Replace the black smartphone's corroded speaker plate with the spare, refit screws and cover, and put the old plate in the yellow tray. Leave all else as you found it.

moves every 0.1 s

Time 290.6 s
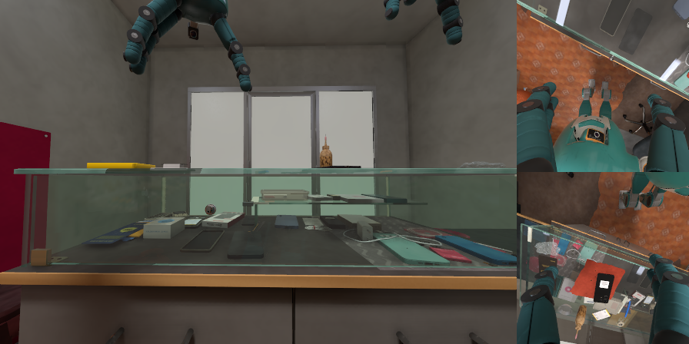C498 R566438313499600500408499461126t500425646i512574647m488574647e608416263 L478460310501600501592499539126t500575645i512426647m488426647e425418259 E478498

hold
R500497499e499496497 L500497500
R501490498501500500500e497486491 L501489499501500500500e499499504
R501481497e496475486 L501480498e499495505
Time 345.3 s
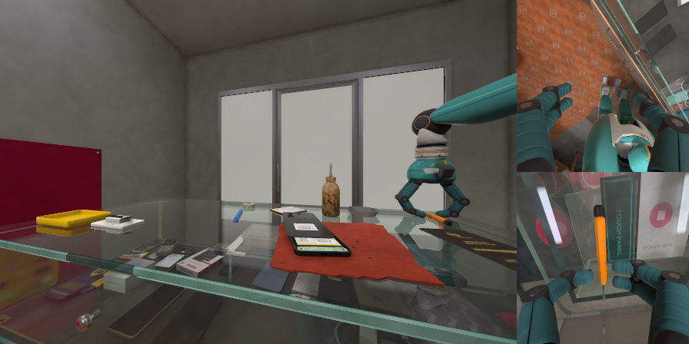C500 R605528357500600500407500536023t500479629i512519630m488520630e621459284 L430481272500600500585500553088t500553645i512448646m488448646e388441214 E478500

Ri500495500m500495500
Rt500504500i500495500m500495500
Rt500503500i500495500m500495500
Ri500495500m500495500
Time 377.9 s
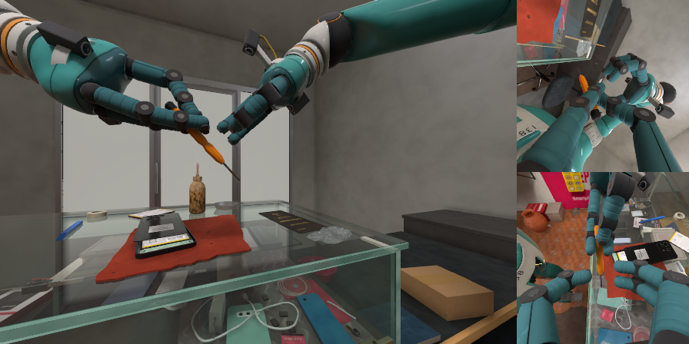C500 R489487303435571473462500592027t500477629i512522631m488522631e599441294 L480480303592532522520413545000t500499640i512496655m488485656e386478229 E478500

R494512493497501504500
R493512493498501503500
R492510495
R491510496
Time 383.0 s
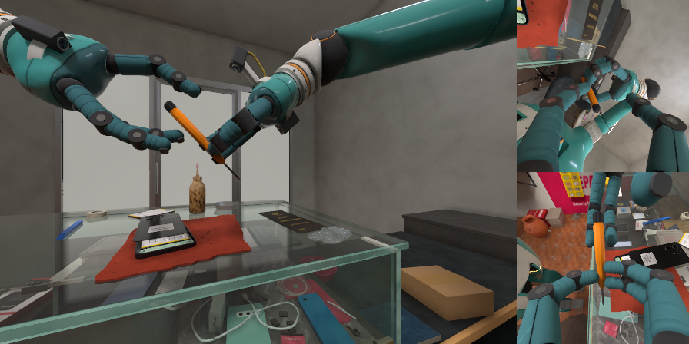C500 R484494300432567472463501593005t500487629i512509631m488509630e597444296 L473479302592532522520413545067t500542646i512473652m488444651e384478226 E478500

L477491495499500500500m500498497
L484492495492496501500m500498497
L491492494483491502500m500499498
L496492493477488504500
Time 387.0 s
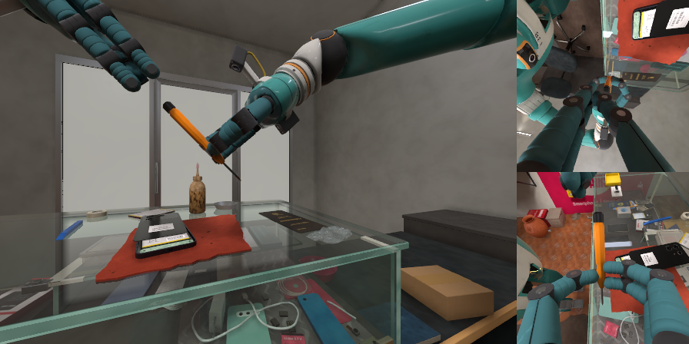C500 R484494300432567472463502593005t500486630i512508630m488508630e597444296 L467472296570571510474513596000t500492649i512484657m488483657e392444225 E478500

Lt500516504
Lt500516503
Lt500516502
Lt500516502
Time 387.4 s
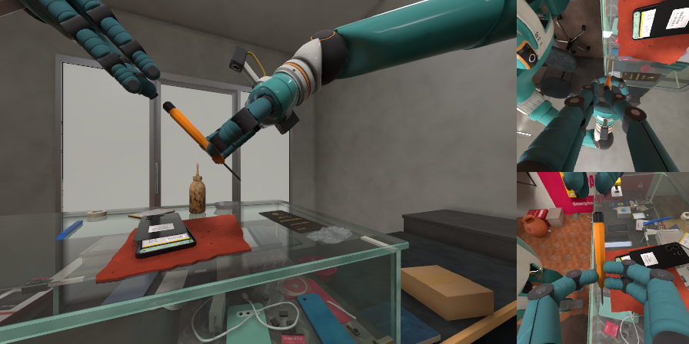C500 R484494300432567472463502593005t500486630i512508630m488508630e597444296 L467472296570571510474513596010t500512653i512486657m488484657e392444225 E478500

Lt500516500
Lt500516499
Lt500516498
Lt500510498
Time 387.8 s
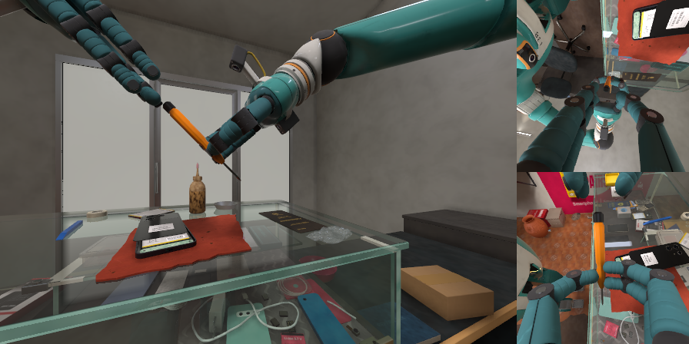C500 R484494300432567472463502593005t500486630i512508630m488508630e597444296 L467472296570571510474513596029t500531652i512486657m488484657e392444225 E478500

L500501500t500506499
L504504502t500501499
L509508504t500498499
L511511505500499501500
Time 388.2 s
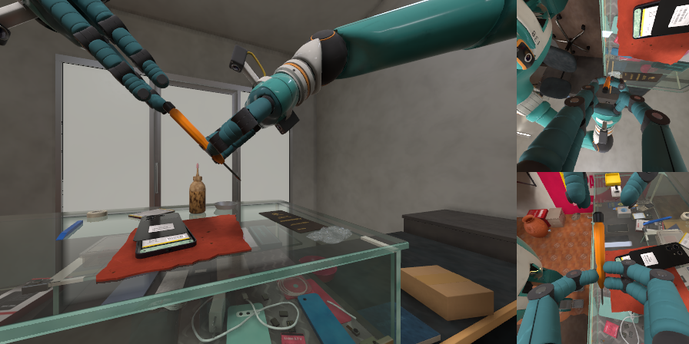C500 R484494300432567472463502593005t500486630i512508630m488508630e597444297 L470474297570571510474513596030t500533650i512486657m488484657e392445226 E478500

L511513505t500497499
Rm500493497 L512513505t500497499
L512514504t500497499
L512513504t500497498
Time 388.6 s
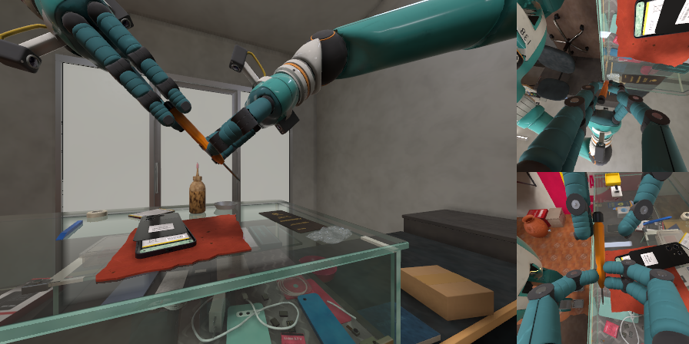C500 R484494300432567472463502593005t500487630i512508630m488509630e597444296 L475480299569572510473513595027t500529649i512486657m488484657e394446230 E478500

L511512504t500497498
L508509505t500497498
L505507505t500497498
L503505505t500496498
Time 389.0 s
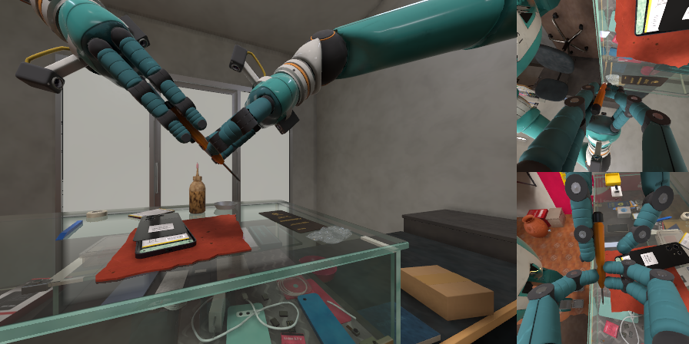C500 R484494300432567472463502593004t500487629i512508630m488509630e597444296 L478484301569571510473513595023t500525646i512486657m488484657e396448233 E478500

L503505504t500496498
Lt500496498
Lt500496498
L500500500t500496498
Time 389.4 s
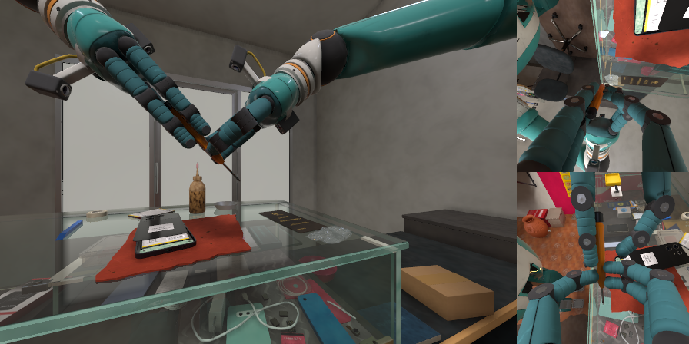C500 R484494300432567472463502593004t500487629i512508630m488509630e597444296 L479485302569571510473512595018t500520644i512486657m488484657e396448234 E478500

Lt500496498
Lt500497498
hold
hold
Lt500487498
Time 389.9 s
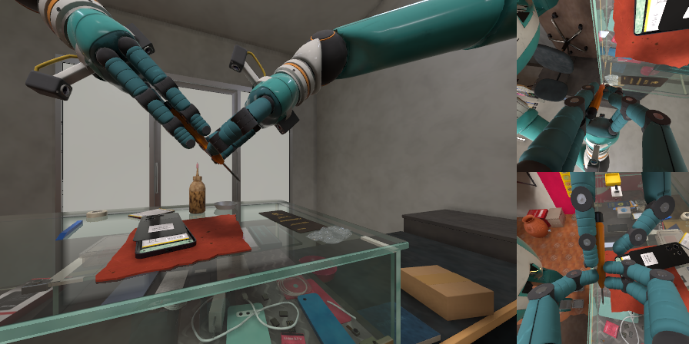C500 R484494300432567472463502593004t500487629i512509630m488509630e597444296 L479485302569571510473512595014t500516642i512486657m488484657e396448234 E478500

Rt500511492i500492496m500492496 Lt500485496
Lt500486496
Lt500487495
Lt500486493
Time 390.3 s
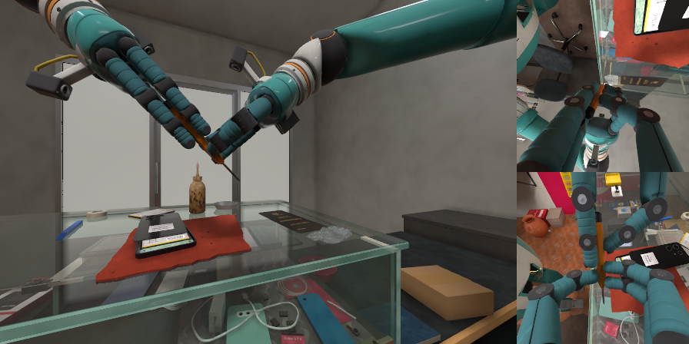C500 R484494299432567472463502593004t500487629i512508630m488509630e597444296 L479485302569571510473512595000t500501639i512486657m488483657e396448234 E478500

Lt500485492
Lt500485491
Lt500484490m500504499
Lm500506499
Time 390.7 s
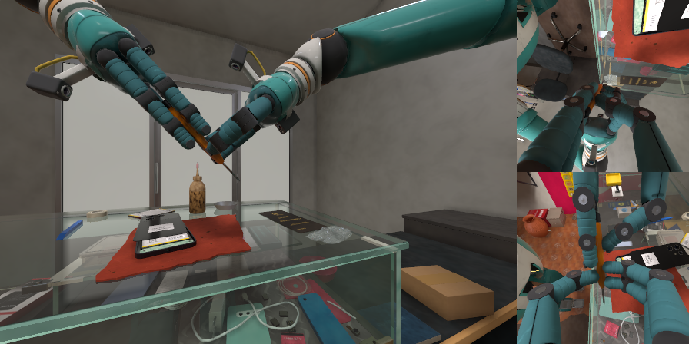C500 R484494299432567472463502593004t500487629i512508630m488509630e597444296 L479485302569572511472512595000t500497638i512485657m488479657e396448234 E478500

Li500502499m500508499
hold
hold
Rt500506496i500497498m500496498
Rt500500501i500499500m500499500
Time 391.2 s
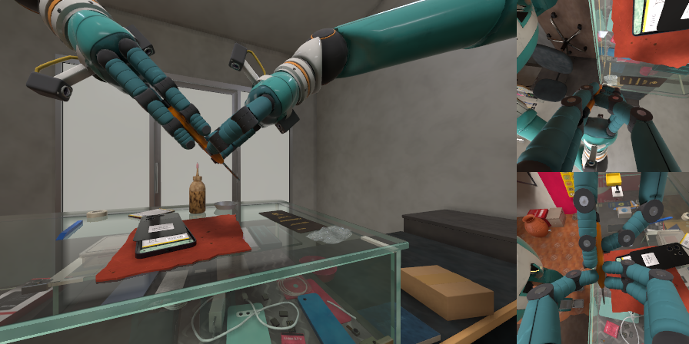C500 R484494299432567472463501593005t500485630i512508630m488509631e597444296 L479485302569572511472512595000t500497639i512486656m488479658e396448234 E478500

Rt500499500i500502500m500501500
Rt500498500i500503500m500503500
Rt500497499i500505500m500505500
Rt500493500i500510500m500510500
Rt500487499i500515500m500514500
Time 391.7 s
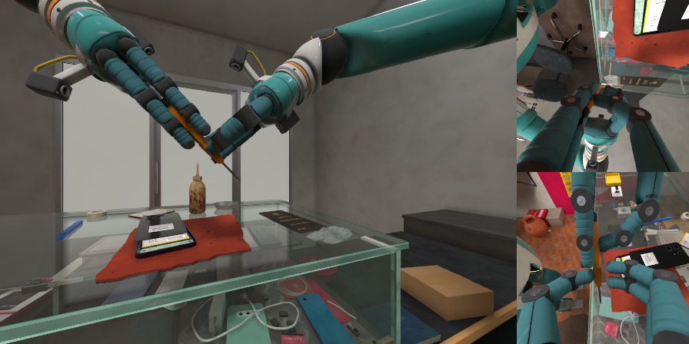C500 R484494300432567472463502593016t500480630i512513630m488514631e597444296 L479485302569572511473512595000t500495638i512485656m488478658e396448234 E478500

Rt500488499
Rt500490499
Rt500501500 Li500503499
Rt500504500 Lt500490492i500504499m500511499
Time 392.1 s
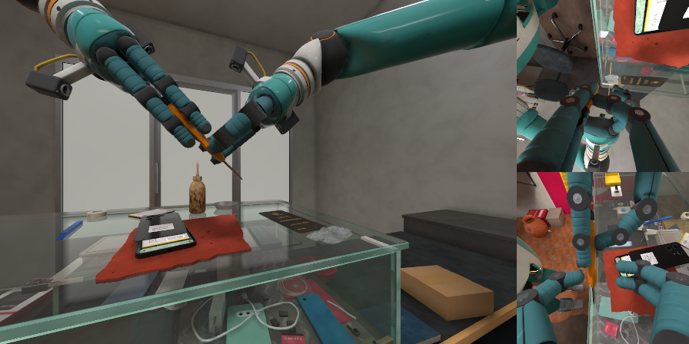C500 R484494300432567472463502593039t500468629i512525630m488525631e597444296 L479485302569571510473512595000t500494637i512484656m488477658e396448234 E478500

Rt500505500
Lm500513498
Lm500511499
Rt500502501
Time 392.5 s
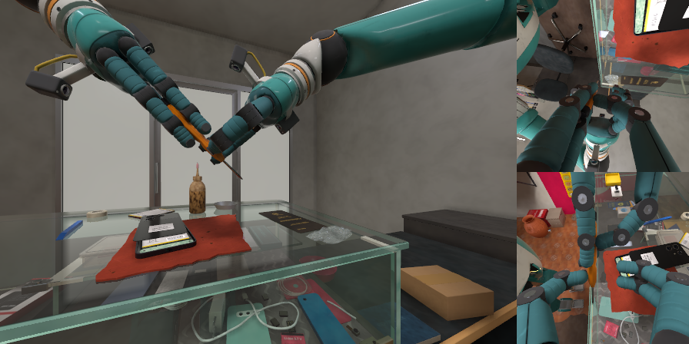C500 R484494300432567472463502593035t500473629i512525630m488525631e597444296 L479485302569571510473512595000t500494637i512484656m488479657e396448234 E478500

Rt500501501
R503497501
R508492503
R512488505
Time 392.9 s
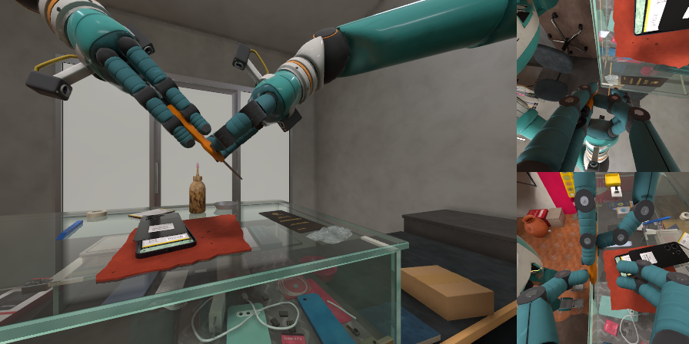C500 R486492300432567472463502593034t500473630i512525630m488525631e598444296 L479485302569571510473512595000t500494637i512484656m488480657e396448234 E478500

R514487505
R514487505
R513487505
R510490504
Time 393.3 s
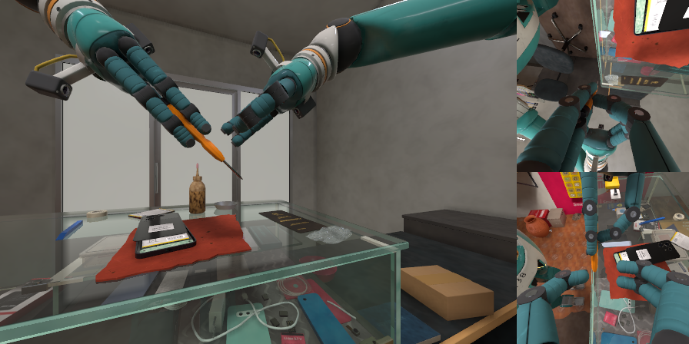C500 R491487303432567472463501593034t500473630i512525630m488525631e603444293 L479485302569571510473512595000t500494637i512484656m488479658e396448234 E478500

R504496502
hold
hold
hold
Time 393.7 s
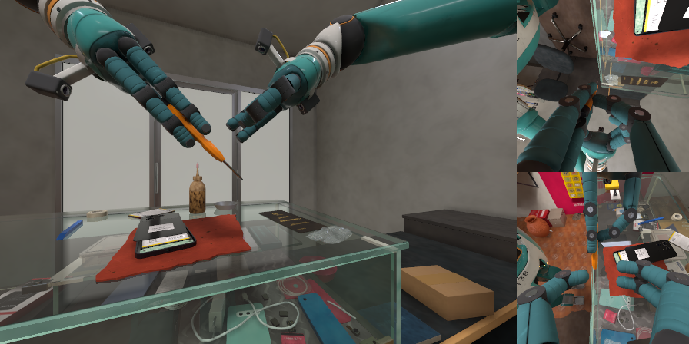C500 R493485303432567472463502593034t500473630i512525630m488525631e603444292 L479485302569571510473513595000t500494637i512484656m488479658e396448234 E478500

hold
R509510499511492496500t500493501i500509503m500509503 L499501506503509509500
R517521499522483492500t500489507i500517514m500517514 L498502513505519518500
R521526500526480491500t500483515i500518515m500518515 L500502516506522522500
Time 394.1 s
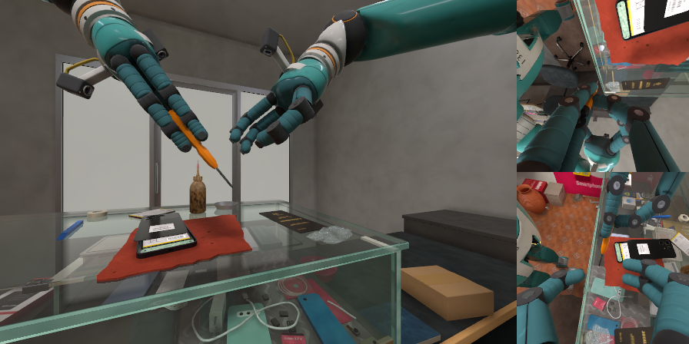C500 R497492303441577477448486584055t500465635i512538640m488538640e604443292 L478486305557582503489505599000t500494637i512484656m488479658e402446239 E478500

R521526500526481491500t500486513i500511510m500511510 L500503515506522523500
R521525498526481490500i500504504m500504504 L499503514506522523500
R520525497526481490500m500501501 L498503513506522523500
R518525498526481490500t500499500 L499504512506522522500
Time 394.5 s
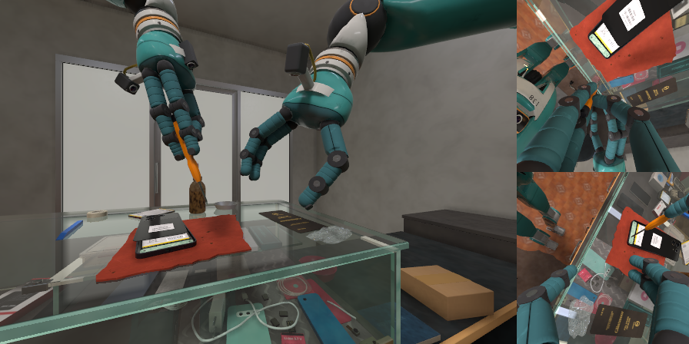C500 R507503303456590495424466555074t500454646i512545646m488545647e606443290 L477488311526596496522498597000t500493637i512483656m488479658e420441249 E478500

R514524498526481490500e500495497 L500505512506521522500
R505519498524482491500e493493501 L500507510506517518500
R495513497523483492500e484492506 L499509508505514514500
R486511497521484492500 L498514505502508508500i500505499
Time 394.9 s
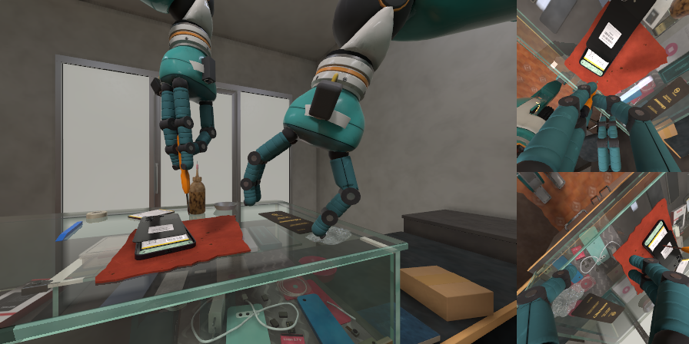C500 R508511303466592518409463519075t500453646i512545647m488545647e603441291 L476492315501600500546500589000t500493637i512483656m488479658e432439254 E478500

R479506498520485492500 L499515503
R476504498520485492500 L500516502
R475504497520485493500 L500517500
R475505497520486493500 L500511499
